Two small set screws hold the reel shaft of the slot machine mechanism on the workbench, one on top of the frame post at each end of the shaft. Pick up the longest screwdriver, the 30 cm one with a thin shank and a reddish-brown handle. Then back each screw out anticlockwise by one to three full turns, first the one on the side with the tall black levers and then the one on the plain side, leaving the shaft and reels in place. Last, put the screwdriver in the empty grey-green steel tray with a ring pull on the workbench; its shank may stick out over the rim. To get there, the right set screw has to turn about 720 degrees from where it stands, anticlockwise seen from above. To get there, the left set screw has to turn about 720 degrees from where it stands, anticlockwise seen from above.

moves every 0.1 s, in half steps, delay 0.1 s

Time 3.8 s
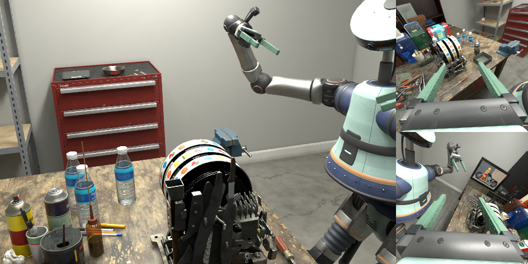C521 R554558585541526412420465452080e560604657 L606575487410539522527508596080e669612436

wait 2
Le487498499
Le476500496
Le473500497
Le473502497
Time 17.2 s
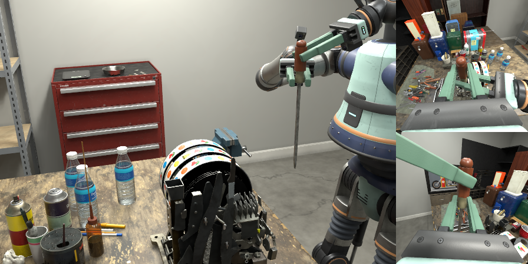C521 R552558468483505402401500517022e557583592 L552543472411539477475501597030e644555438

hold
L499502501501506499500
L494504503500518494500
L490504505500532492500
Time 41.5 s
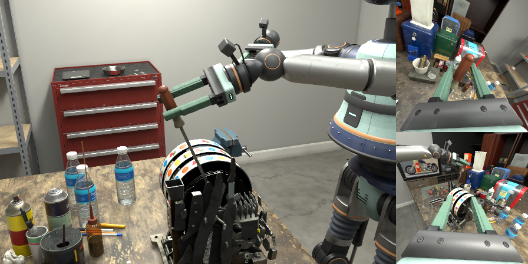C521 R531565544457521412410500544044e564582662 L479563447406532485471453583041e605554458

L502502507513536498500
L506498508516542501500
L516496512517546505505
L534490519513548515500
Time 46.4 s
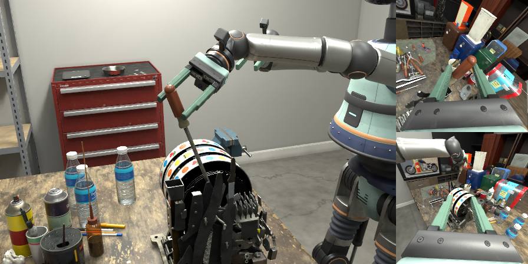C521 R531564544457521412410500544044e564582662 L486561441444537426421449534050e590549488

L537490505480452539500
L541492512481456534500
L529496513486474515500
L510504510491492489500
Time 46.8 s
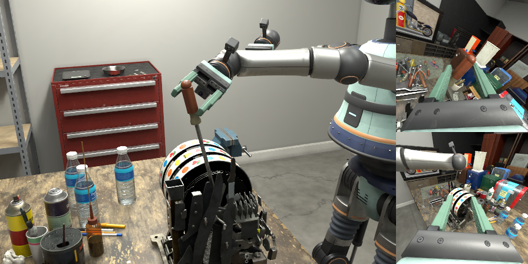C521 R531564544457521412410500544044e564582662 L494558441464511407422442523051e587553493

L489512503495510462500
L472518495494524442460
L471516492493528444460
L484510496495518470500
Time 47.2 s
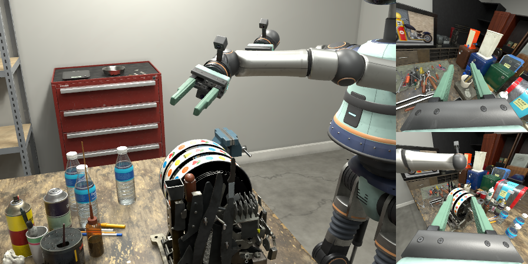C521 R531565545457521412410500544044e564582662 L491561441460519410411470533036e586555495

hold
hold
L500500500500500500500
L500500500500500500532
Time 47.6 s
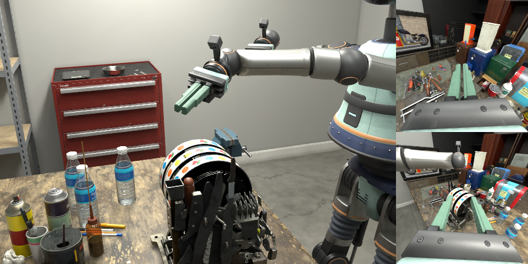C521 R531565545457521412410500544044e564582662 L490561440457521412411477539000e587554493

L501508501503504494500
L504516504507512490500
L507524504511522483500e531468433
L511532505515528476500e537474425
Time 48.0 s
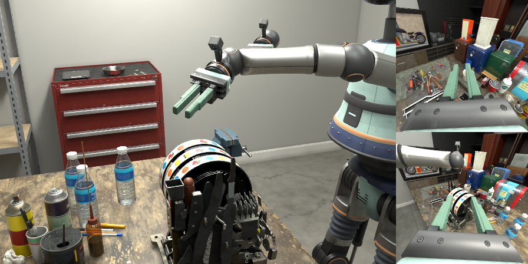C521 R531565545457521412410500544044e564582662 L490564441453526416412481544021e589551489

L512536508518530473500e538480434
L512538511518532473500e535484442
L512538511518532473500
L513538510518532473500
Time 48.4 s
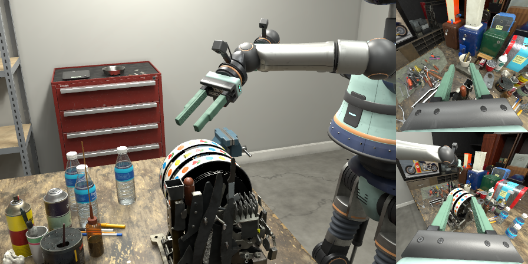C521 R531565545457521412410500544044e564582662 L493572443442546432421491561037e597546474

L514538511519532471500
L514538511518532473500
L514538511518532473500
L516538509516532471500
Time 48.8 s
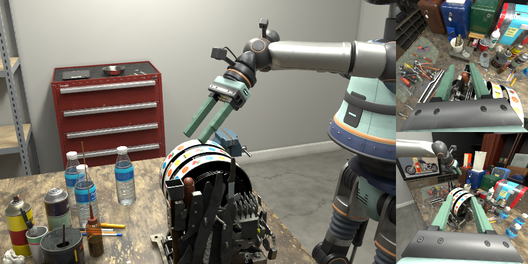C521 R531565545457521412410500544044e564582662 L496580445440566454437496578037e602547466

L512548508515530473500
L506564505515526476500
L497564503511518483500
L493548499
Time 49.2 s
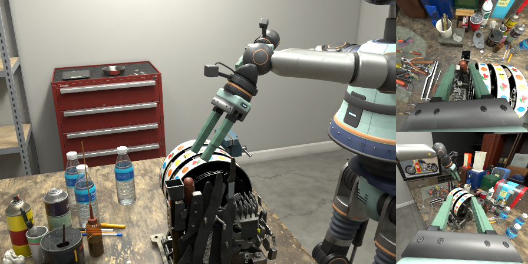C521 R531565544457521412410500544044e564582662 L497592447446581475454497589037e601552465

L496526499
L499510499
hold
hold
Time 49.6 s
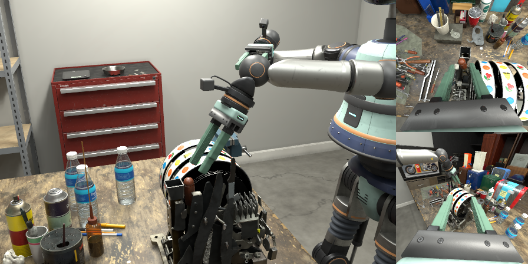C521 R531565544457521412410500544044e564582662 L497596446447581477455497589037e599556465

L499502501500500500495
L496508499
L493516496
L489524495
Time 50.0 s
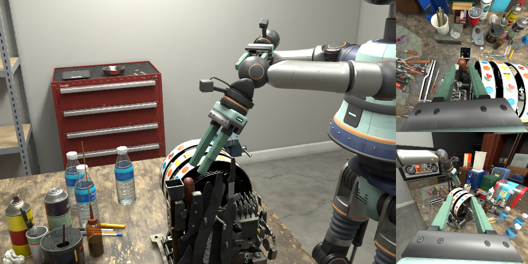C521 R531565544457521412410500544044e564582662 L496598446447581477455497589032e598556466

L486528492
L484530493
L484528493
L489520495
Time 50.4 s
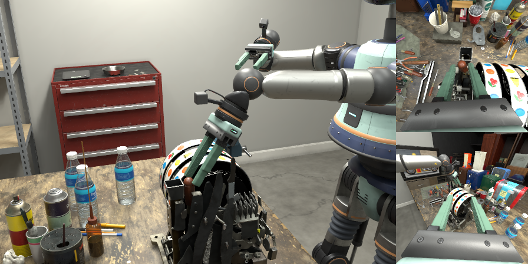C521 R531565544457521412410500544044e564582662 L493604445447582476455497589032e595560469

L491512497
hold
hold
hold
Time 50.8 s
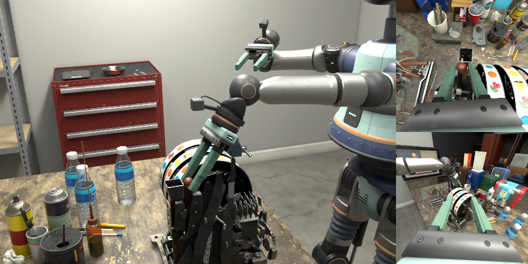C521 R531565544457521412410500544044e564582662 L491606444447582477456497590032e593563472

L501500499500500500468
hold
hold
hold
hold
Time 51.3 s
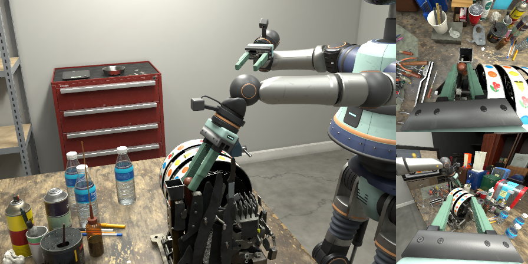C521 R531565544457521412410500544044e564582662 L492606444447581477456497590022e593562472

hold
L500496500
L500490500
L501482501
L503474503499500501500
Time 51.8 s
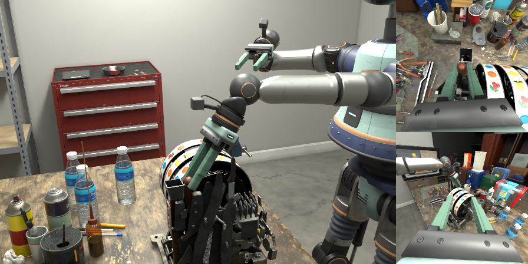C521 R531565544457521412410500544044e564582662 L492605444447582477456497590022e593562472

L504460501499500504500
L503448500
L504440501500500503500
R501500499500500500512 L506436503499500504500
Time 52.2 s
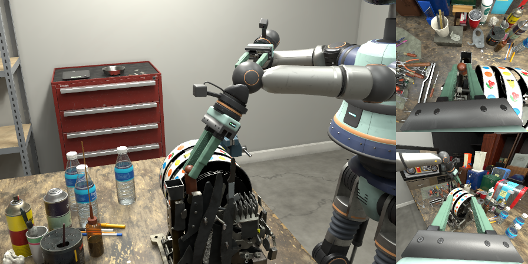C521 R531565544457521412410500544044e564582662 L492597444446580476456497589022e594558471

R507498490500498500500 L510424501497500506500
R513494477499496501500 L511408500497500506500
R519492468496494502500 L513402501496500507500
R523492461496494502500 L514404505496500507500
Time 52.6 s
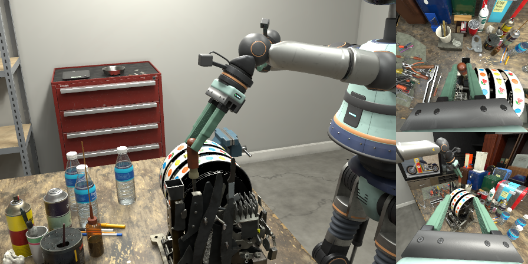C521 R533564542458520411409500542056e563582660 L494581444443578475456496590022e597551471

R526492458496492502500 L521404504496500507500
R526490458496492502500 L524404506496500510500
R526492458496492502500 L527404509496500510500
R526492458496492502500 L531408510496500510500
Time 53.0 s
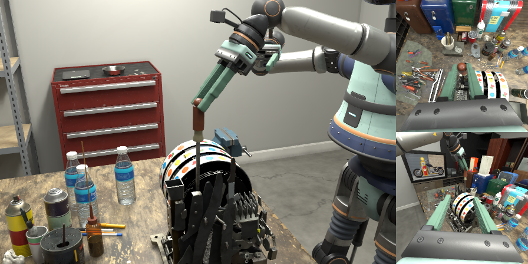C521 R538562533463517409407501537056e559584652 L498560446438574473456496590022e602541470

R526492458497492500500e485500461 L537408513495502509500
R526492458496494502500e486498462 L544414514495506509500
R526490458496494502500 L553420517496508507500
R526492458496492502500 L561432519497508503500
